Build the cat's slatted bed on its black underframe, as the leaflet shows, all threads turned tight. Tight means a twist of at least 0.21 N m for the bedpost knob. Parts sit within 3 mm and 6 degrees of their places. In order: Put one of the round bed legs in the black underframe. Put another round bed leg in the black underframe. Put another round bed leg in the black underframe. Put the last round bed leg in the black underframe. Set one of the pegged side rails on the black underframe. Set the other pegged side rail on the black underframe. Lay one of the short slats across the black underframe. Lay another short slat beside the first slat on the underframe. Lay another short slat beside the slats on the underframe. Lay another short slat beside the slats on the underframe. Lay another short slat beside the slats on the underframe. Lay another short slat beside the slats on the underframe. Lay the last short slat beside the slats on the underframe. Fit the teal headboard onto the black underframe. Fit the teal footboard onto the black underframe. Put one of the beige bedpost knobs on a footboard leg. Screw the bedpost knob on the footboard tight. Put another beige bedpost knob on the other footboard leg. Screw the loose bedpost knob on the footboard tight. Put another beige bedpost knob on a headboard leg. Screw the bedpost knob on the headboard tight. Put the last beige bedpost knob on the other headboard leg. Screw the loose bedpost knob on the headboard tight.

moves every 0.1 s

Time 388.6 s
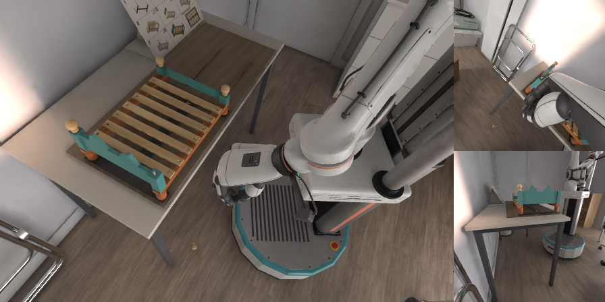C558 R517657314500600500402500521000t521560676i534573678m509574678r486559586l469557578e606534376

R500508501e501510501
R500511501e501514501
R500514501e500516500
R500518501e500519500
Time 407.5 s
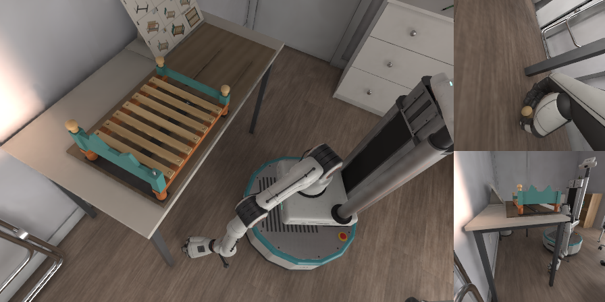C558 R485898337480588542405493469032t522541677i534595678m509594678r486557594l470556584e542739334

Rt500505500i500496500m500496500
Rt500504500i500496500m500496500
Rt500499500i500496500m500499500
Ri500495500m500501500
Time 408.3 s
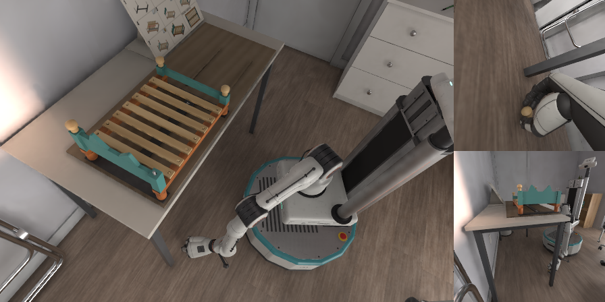C558 R484898337479588542405493469028t522542677i534589679m509593678r486557594l470556584e542740334

Ri500491499
Ri500491499
Ri499490499
Ri499490499
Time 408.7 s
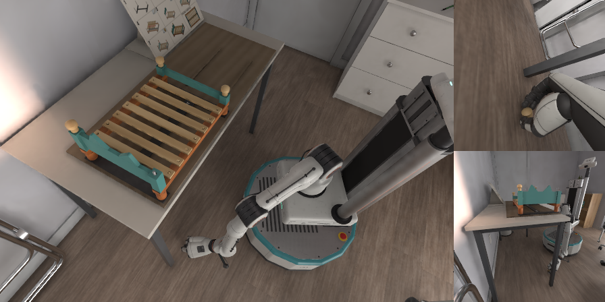C558 R484898336479588542405492469026t522542677i534584680m509593678r486557594l470556584e542739334

Ri499489498
R503499501t500503500i499493498m500499500
R502495501t500507498i499494497m500496499r500501498l500500498
R499491500500500500500r500500496l501500496
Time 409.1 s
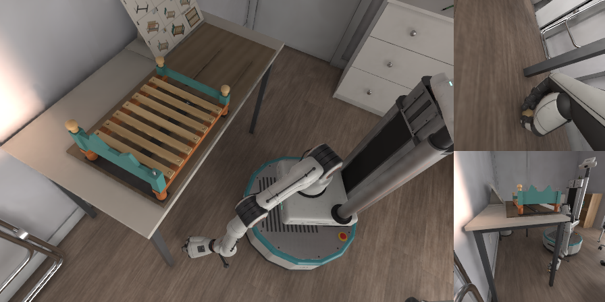C558 R484897337480588542405493469016t522546676i533575677m509590678r486557592l470556583e542738334

R499489500t500503500i500499500r500500496
R499490500r500500496l501501496
R498491499500500501500t500497501i501501501m500499501r500500504l500500504
R499494500t500503501i500498501m500497501
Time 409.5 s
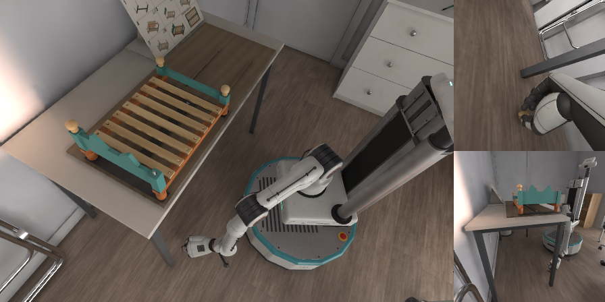C558 R484893336479588542405492469015t522546676i534575678m509588678r486557591l470556582e542735334

Rt500504500i500498500m500496500
Rt500505500m500495500l500500501
Rt500506500m500495500
Rm500495500
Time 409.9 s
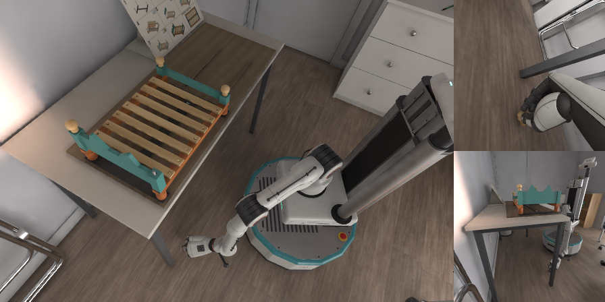C558 R484893336479588542405492469004t522553677i533573678m509582678r486557594l470556585e542734334

Rt500505500m500495500
Rt500505500m500495500
Rt499505500m500495500
Rm500495500
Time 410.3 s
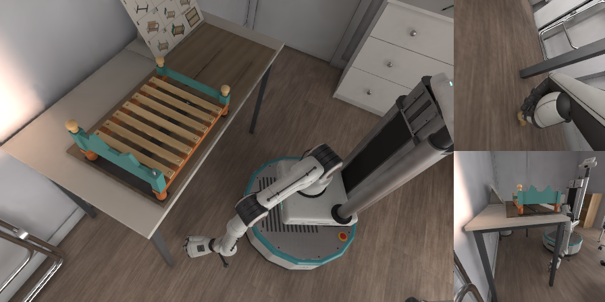C558 R484893336479588542405492469000t521558677i534573678m509576678r486557594l470556585e542734333

Rt500504498i500498499m500498499r500500499l500500499
Rt501507498i499497499m500498499r500500496l501500496
Rt501506498
Rt500503499i499498500m500499500r500500496l501501496
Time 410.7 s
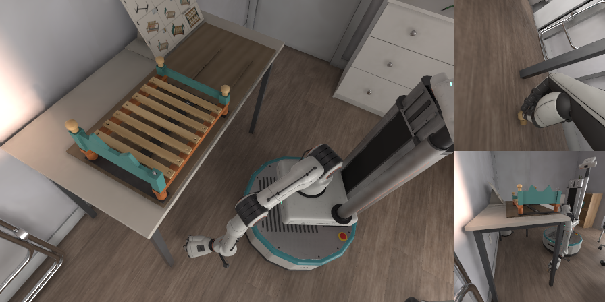C558 R484893336479588542405492469000t521560676i533573678m509575678r486557590l470556581e542734333

Rt500503499r500501496l500501497
R500498500i500498499l500501497e499499500
Rr499501498e499499499
Rr499501499e499499499
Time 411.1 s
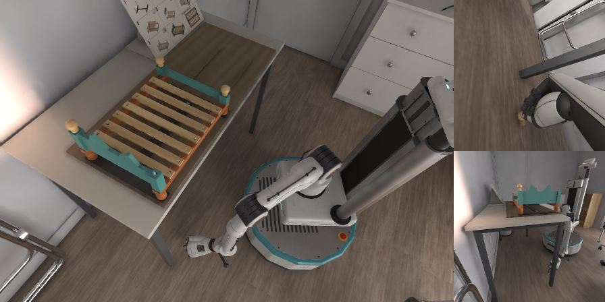C558 R484893336479588542405492469000t521559676i534573678m509575678r486558587l470557578e541734333

Re499499499
Re499499499
Re499499499
Re499499499
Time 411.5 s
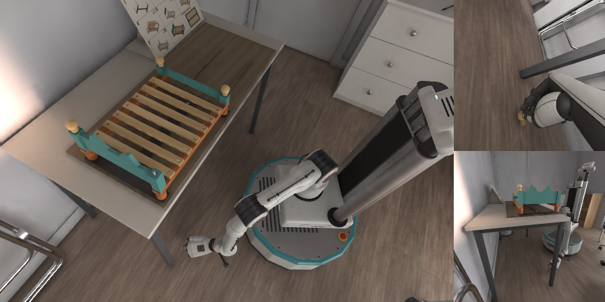C558 R484893336479588542405492469000t521559676i534573678m509575678r486558586l470557578e541734333

hold
hold
hold
hold
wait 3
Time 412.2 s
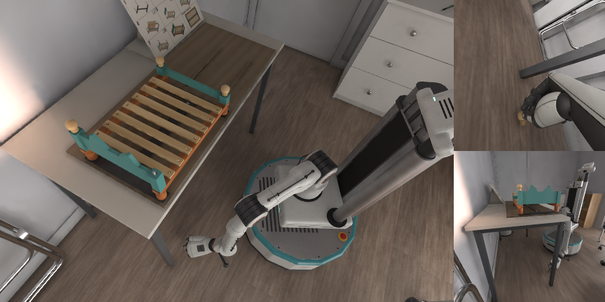C558 R484893336479588542405492469000t521559676i534573678m509575678r486558586l470557578e541734333

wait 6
Re501499500
Re501500500
Re500500501
Re500499501
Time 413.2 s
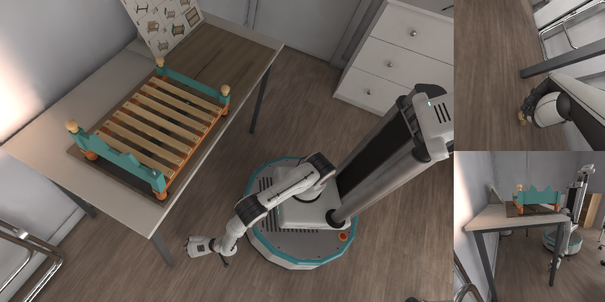C558 R484893336479588542405492469000t521559676i534573678m509575678r486558586l470557578e541734333

hold
R500499500m500500499
R500500500501502500500t500497500i500504501m500505500r500500501l501500502
R500497500503504501500t500485500i501514501m500513500r500500503l500499502
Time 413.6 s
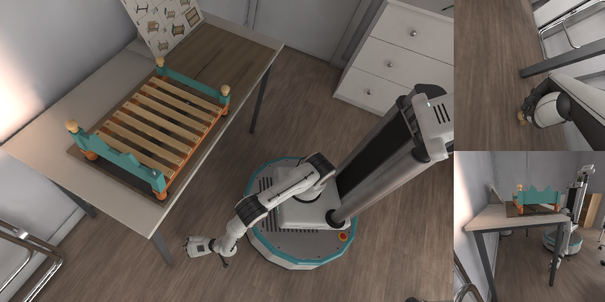C558 R484892337479588543405492471000t521558676i534575678m509578677r486558587l470557579e541734333

R499495499504505501500t500478500i500520500m500520500l500499502
R499495499504505500500t500481500i499516500m500517500r500500503l500500502
R498497500505507500500i499511499r500500503l500500502
R498498500506508501500t500496500i500505500r500500503l500500502
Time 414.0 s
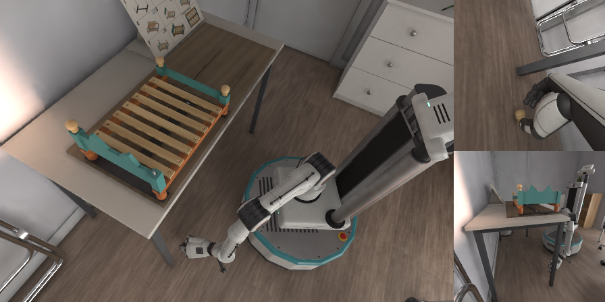C558 R483891337483584551402493479038t521537676i533595678m509597677r486558591l469556582e543735329

R499500500506509501500r500500503l500500502
R499501500506509501500r500499502l501500502
R498501499507509501500
R498501500507509501500l501499501
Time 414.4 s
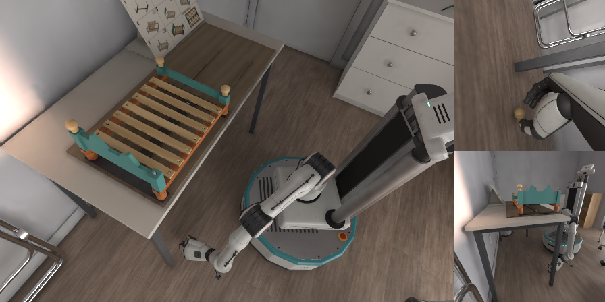C558 R483891337490579561401493492040t521536676i534597678m509597678r486557594l470556584e546740326

R498501500507509501500
R498501500507509501500
R498500500507509501500
R498500500507510501500
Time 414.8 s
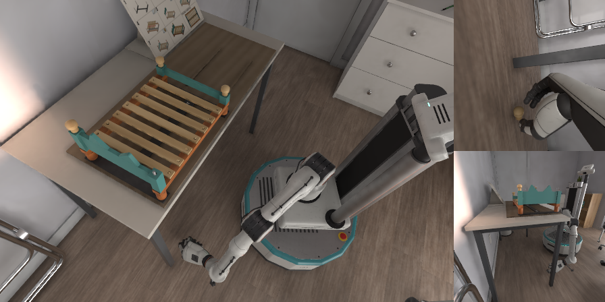C558 R482892338498572570401491506040t521536676i534597678m509597678r486557594l470555584e549749324

R498501500506510501500
R498502501506509501500
R498501501506507501500
R499500500505506501500
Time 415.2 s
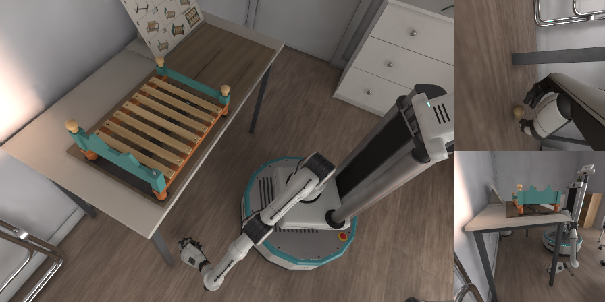C558 R482892339506565576402489518040t521536676i534597678m509597678r486557594l470555584e552761324

R499500500
R500500500501501500500
hold
hold
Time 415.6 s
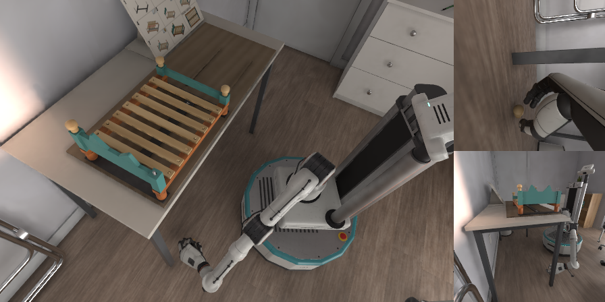C558 R482892339508564577403488520040t521536676i534597678m509597678r486557594l470555584e553765325

hold
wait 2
R498506501500501500500
R497514501500502500500
R499516502500502501500
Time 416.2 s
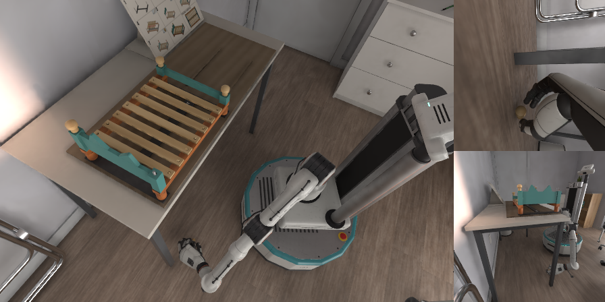C558 R481895339509564576403489521040t521536676i534597678m509597678r486557594l470555584e554770326

R499511501500501501500
R499506500
hold
hold
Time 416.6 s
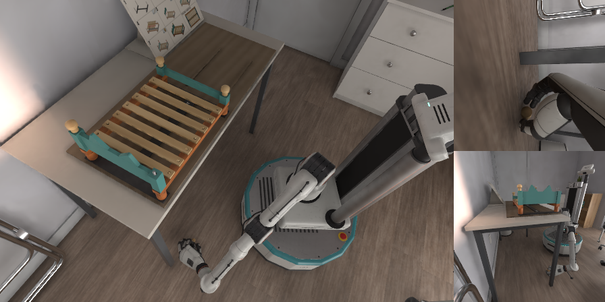C558 R481899339510564576403488522040t521536676i534596678m509597678r486557594l470555584e555776328

Ri500501500
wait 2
Rt500505500i500495500m500496500
R501499500
R501500500i500495500m500496500
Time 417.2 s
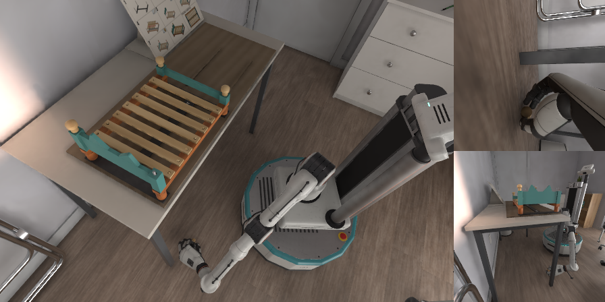C558 R481899339509564576403488522033t521540676i533594678m509594678r486557594l470555584e555776328

Rt500504500i500494499m500496500
Ri500494499m500496500
R501500500t500504500i500494499m500496500
Rt500499500i500494500m500501500
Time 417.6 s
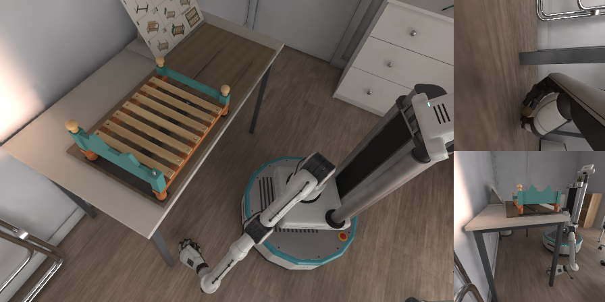C558 R481899339509564576403487522027t521542677i533591678m509590678r486557594l470555584e555776328

Ri500494500m500501500
Rt500503499i500498499m500498499
Rt501506499i500497498m500497499r500501496l500501497
Rr500500496l501500496
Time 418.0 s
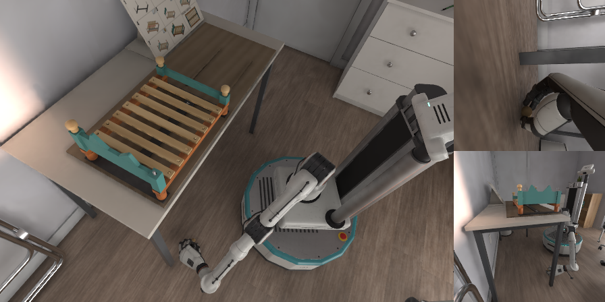C558 R481899339509564577403487522026t522543676i533591678m509590677r486557591l470556582e555776328

Rt500504499i500497499r500500496l501501496
Rm500497499r500500496l501501497
Rr500500496l500501497
Rr500501496l500501497
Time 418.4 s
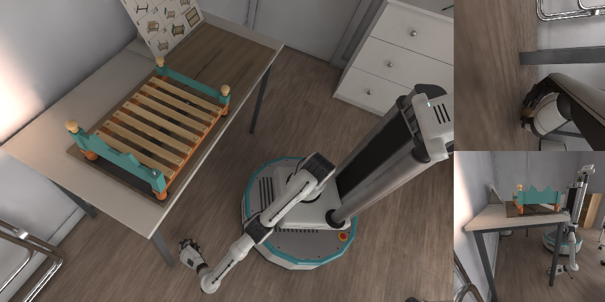C558 R481899339509564577403487522026t522543676i533591678m509590677r486557587l470557578e555776328

hold
hold
R501497500r499502498l500500499
R500494500
R499491500
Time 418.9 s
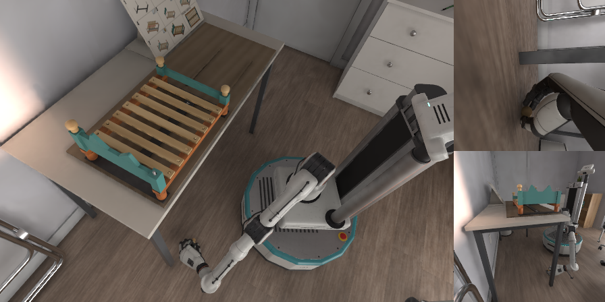C558 R481898339509564577403488522026t521543676i534590678m509590677r486559584l469558576e555774327

R499491500t500503500m500498500r500500501l501500501
hold
Rr500500502
Ri500499500
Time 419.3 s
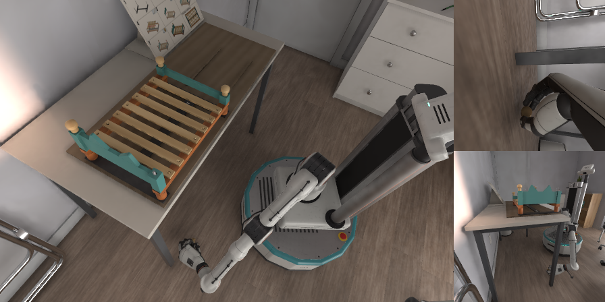C558 R481896339509564576403488522026t521543677i534590678m509590678r486559585l469558577e554771327

hold
hold
hold
hold
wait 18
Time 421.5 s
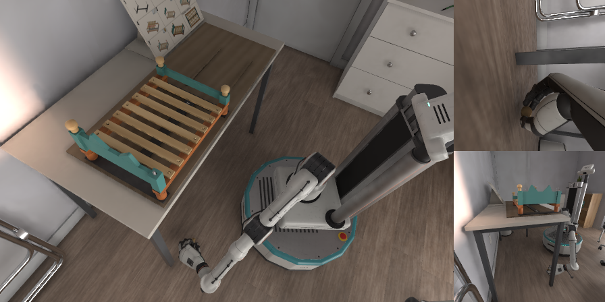C558 R481896339509564576403488522026t521543677i534590678m509590678r486559585l470558577e554772327

R503500504
R506501508500500501500
R507502510
R507502509500499501500
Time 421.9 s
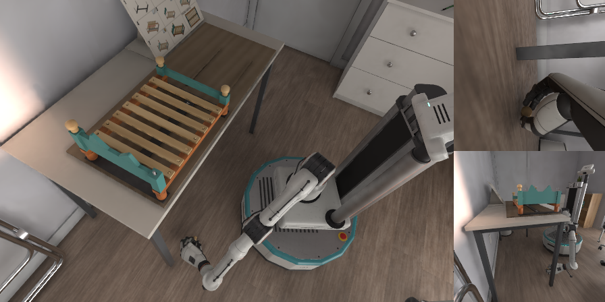C558 R483897342509564576403487522026t521543677i534590678m509590678r486559585l470558577e553770326

R504503506
R502504503
R501503501
Rt500503499l500500501
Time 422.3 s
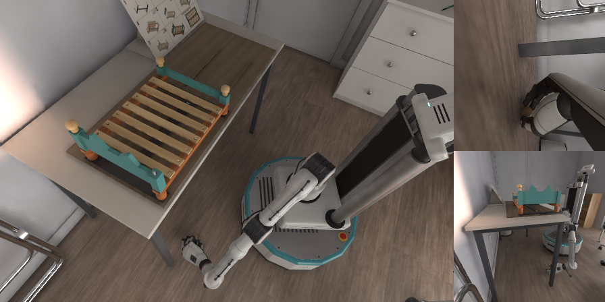C558 R484898343508564577403487521026t521543677i534590678m509590678r486559585l469558577e553770327

Rt500501500i500499500m500499500l500500501
Rt500499500i500501500m500501500l500500499
Rt500498500i500502500m500502500l500500499
Rt500498500i500503500m500502500
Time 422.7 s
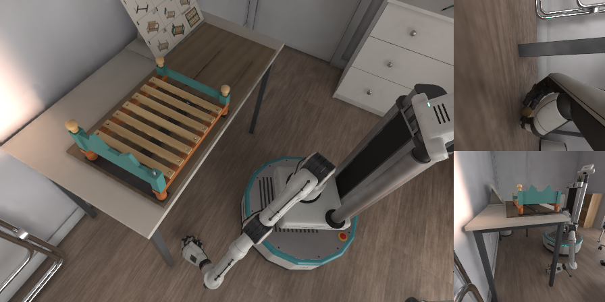C558 R484898343508564577403487521029t521541677i534592678m509591678r486559586l469558577e553770327

Rt500497500i500503500m500503500
Rt500496500i500504500m500504500r500499502l501500502
Ri500502500r500500503l501498504
Rr500500503l501498505
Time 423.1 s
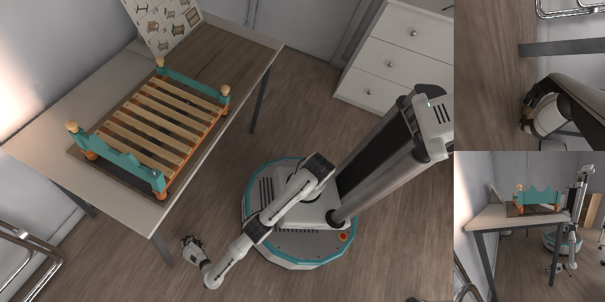C558 R484898343508564577403487521037t521537677i534595678m509595678r486559588l469556580e553770327

Rr500500503l501498504
Rr500500503l501500503
Rr500500503l501500502
Rr500499502l500500502
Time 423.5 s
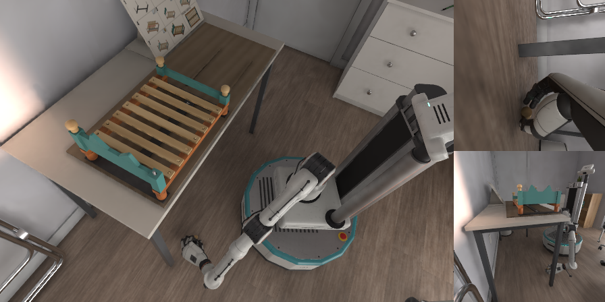C558 R484898343508564577403487521037t521537677i534595678m509596678r486559592l470555584e553770327

Rr500499502l500500501
hold
Rr500499501
hold
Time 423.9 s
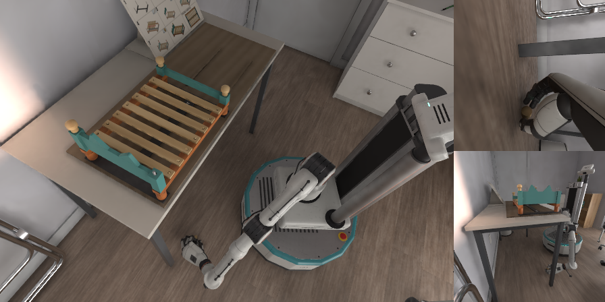C558 R484898343508564577403487521037t521537677i534595678m509596678r486557594l470555585e553770327

hold
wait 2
R500499501
hold
hold
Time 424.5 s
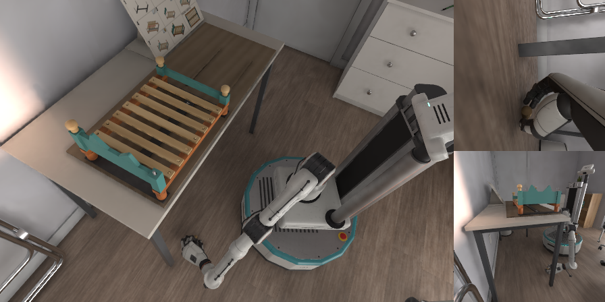C558 R484898343508564577403487521037t521537677i534595678m509596678r486557594l470555585e553770327

hold
R500498500
Re498498498
Re496497496
Re495497496
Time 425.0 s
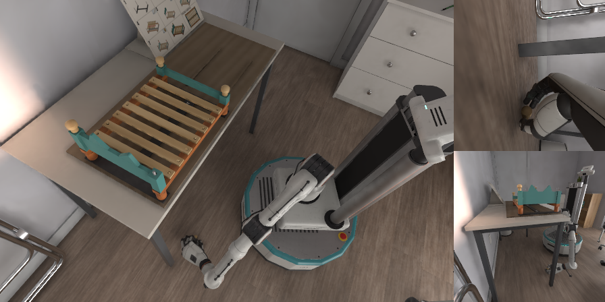C558 R484898343508564576403487521037t521537677i534595678m509596678r486557594l470555585e552769326

Re496497496
Re496498496
Re496499497
R500499500e497501497
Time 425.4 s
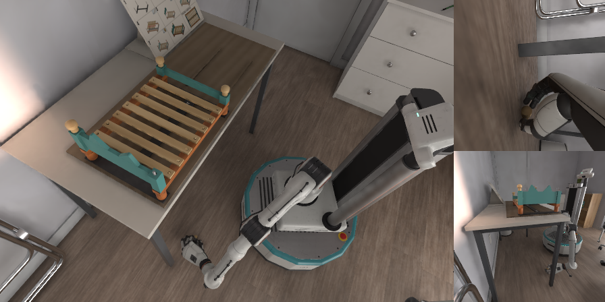C558 R484898343508564576403487521037t521537677i534595678m509596678r486557594l470555585e550767324

R500499500
hold
hold
hold
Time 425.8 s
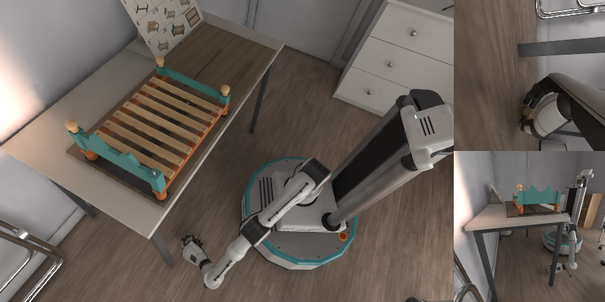C558 R484898343508564577403487521037t521537677i534595678m509596678r486557594l470555585e550767324

hold
hold
R500499500501501500500
hold
R500500500501501499500
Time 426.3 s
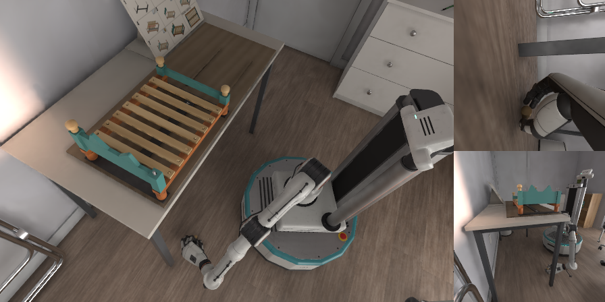C558 R484898343509563577403487522037t521537677i534595678m509596678r486557594l470555585e550768324

R499500500501501499500
R499500500501502500500
hold
R500499500501501500500
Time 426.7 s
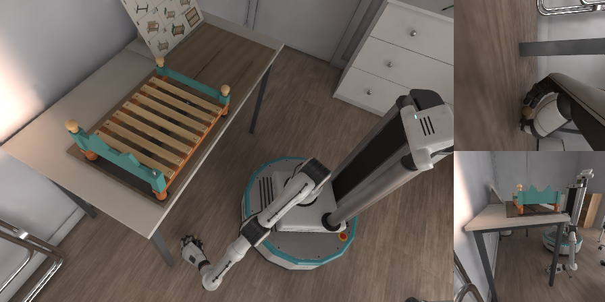C558 R484898343511562578404487524037t521537677i534595678m509596678r486557594l470555585e551771324

R500499501501502499500
R500500501
R499500500500501500500
R499500500501501500500
